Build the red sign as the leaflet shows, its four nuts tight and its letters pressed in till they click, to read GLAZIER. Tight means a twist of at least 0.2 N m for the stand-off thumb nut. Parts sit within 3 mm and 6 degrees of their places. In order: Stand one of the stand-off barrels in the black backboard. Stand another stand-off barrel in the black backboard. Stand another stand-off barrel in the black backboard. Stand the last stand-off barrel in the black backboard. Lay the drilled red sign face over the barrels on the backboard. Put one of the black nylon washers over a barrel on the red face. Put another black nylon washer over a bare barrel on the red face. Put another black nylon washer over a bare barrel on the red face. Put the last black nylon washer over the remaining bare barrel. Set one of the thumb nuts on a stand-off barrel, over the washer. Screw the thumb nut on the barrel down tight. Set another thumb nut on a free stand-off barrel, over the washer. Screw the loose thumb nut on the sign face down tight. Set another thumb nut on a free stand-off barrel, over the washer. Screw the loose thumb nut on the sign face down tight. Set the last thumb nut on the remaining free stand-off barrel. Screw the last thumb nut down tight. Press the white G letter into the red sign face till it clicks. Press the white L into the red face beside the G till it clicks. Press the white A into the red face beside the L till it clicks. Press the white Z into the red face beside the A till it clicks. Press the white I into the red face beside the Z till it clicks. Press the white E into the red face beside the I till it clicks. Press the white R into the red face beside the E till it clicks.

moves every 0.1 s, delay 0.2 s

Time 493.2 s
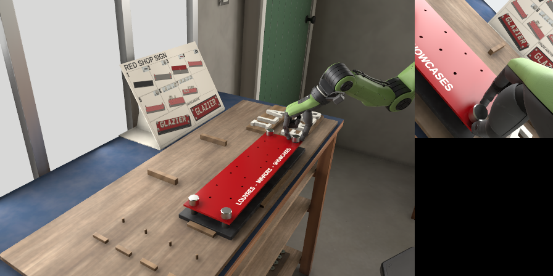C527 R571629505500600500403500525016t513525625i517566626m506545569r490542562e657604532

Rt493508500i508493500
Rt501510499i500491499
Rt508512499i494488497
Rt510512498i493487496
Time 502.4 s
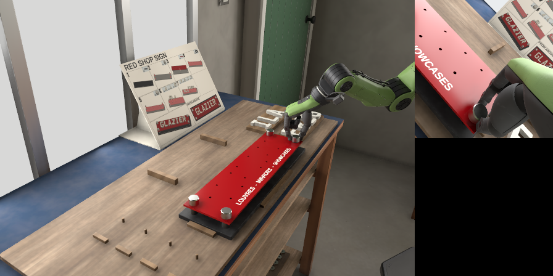C527 R571629505500600500403501525007t509531625i518560626m506545569r490542562e657604532

Rt503495500i500507500
R500499499500500500500t500497500i502505500
R500500500t493500500i507501500
Rt488504500i512496500
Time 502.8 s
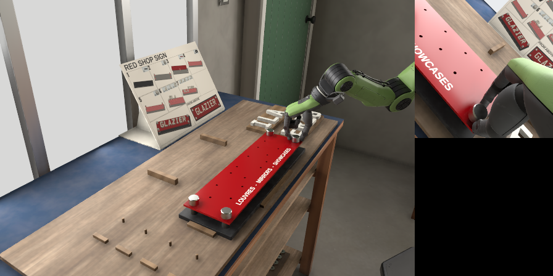C527 R571629505500600500403500525014t513526625i515564626m506545569r490542562e657604532

Rt487507500i513493500
Rt492508500i507493500
Rt501510500i500491499
Rt508512499i494488497
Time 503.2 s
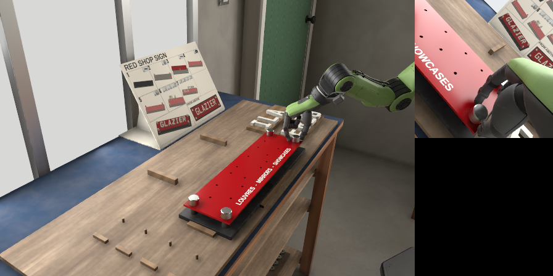C527 R571629505500600500403501524009t500529625i529561626m506545569r490542562e657604532

Rt511512498i493487496
Rt511506499i494490497
hold
Rt511506499i494491496
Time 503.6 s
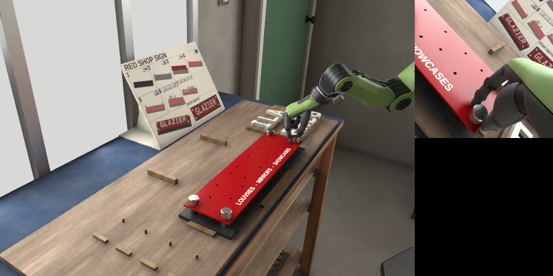C527 R571629505500600500403501525000t502536625i528557626m506545569r490542562e657604532

Rt511507498i494490496
Rt511508497i494490495
Rt511509497i494490496
Rt511510497
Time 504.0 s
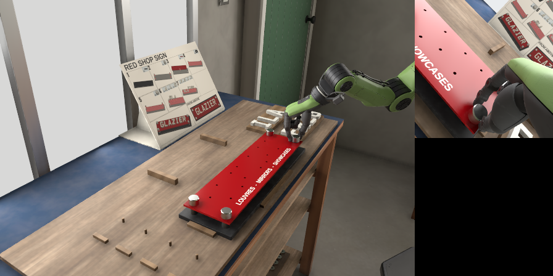C527 R571629505500600500403500525005t506533625i524559626m506545569r490542562e657604532

Ri497489496
Rt510512497
Rt505498500i498504500
Rt504495500i499507500
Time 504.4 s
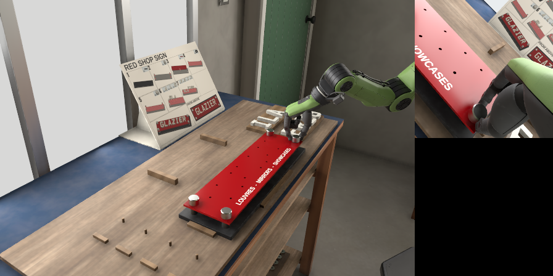C527 R571629505500600500403500524008t510530625i517559626m506545569r490542562e657604533

Rt502495500
Rt496498500i504504501
Rt490502500i510498500
Rt486506500i513494500
